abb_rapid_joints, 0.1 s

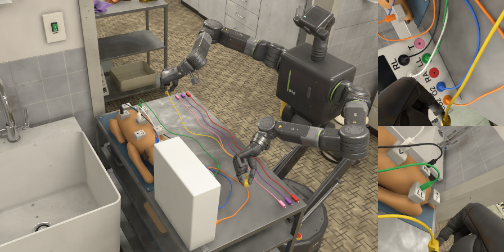R joints 115 62 -106 107 -127 89 -117, 524 -405 152, -5 -33 -94, 91 -41 10, 2, tips 16 35 124, 16 58 125, 7 45 62, -10 43 55, -22 42 51. L joints 103 37 -107 110 29 -81 14, 585 213 116, 50 76 -42, -74 62 25, 1, tips 15 -35 124, 16 -57 126, 7 -45 62, -10 -42 56, -22 -42 51. Torso joints 241. Base. Camera 1389 915 1141, -48 -64 -60, -81 58 4
T_ROB_R: MoveAbsJ [114.9,62.1,-105.6,107.0,-127.0,88.5,-117.0], vmax, fine, tool0;
T_ROB_R: g_MoveTo 1.5;
T_ROB_R: Set_thumb [16.3,34.7,124.1];
T_ROB_R: Set_index [16.4,57.6,125.1];
T_ROB_R: Set_middle [6.6,44.9,62.2];
T_ROB_R: Set_ring [-9.8,42.7,55.5];
T_ROB_R: Set_little [-22.0,42.0,50.6];
T_ROB_L: MoveAbsJ [102.8,37.2,-107.2,110.2,29.5,-81.0,14.2], vmax, fine, tool0;
T_ROB_L: g_MoveTo 1.3;
T_ROB_L: Set_thumb [14.6,-34.9,123.8];
T_ROB_L: Set_index [15.9,-57.0,125.6];
T_ROB_L: Set_middle [6.6,-45.4,62.2];
T_ROB_L: Set_ring [-9.9,-42.4,56.0];
T_ROB_L: Set_little [-21.9,-42.3,50.6];
Set_torso [241.4];
Set_base [0.0,0.0,0.0];

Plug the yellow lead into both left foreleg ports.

T_ROB_R: MoveAbsJ [116.1,58.1,-103.2,101.5,-121.4,85.8,-111.8], vmax, fine, tool0;
T_ROB_R: g_MoveTo 0.4;
T_ROB_R: Set_thumb [18.4,49.1,119.4];
T_ROB_R: Set_index [18.4,44.3,120.0];
T_ROB_R: Set_middle [6.6,44.9,62.9];
T_ROB_R: Set_ring [-10.2,42.4,54.9];
T_ROB_R: Set_little [-21.6,42.0,50.7];
T_ROB_L: MoveAbsJ [105.3,35.3,-106.7,105.9,33.8,-73.1,4.4], vmax, fine, tool0;
T_ROB_L: g_MoveTo 0.1;
T_ROB_L: Set_thumb [19.6,-67.0,108.5];
T_ROB_L: Set_index [22.9,-24.8,108.4];
T_ROB_L: Set_middle [6.6,-45.4,62.1];
T_ROB_L: Set_ring [-10.4,-41.9,56.7];
T_ROB_L: Set_little [-21.6,-42.3,50.4];
Set_base [0.2,0.0,0.0];
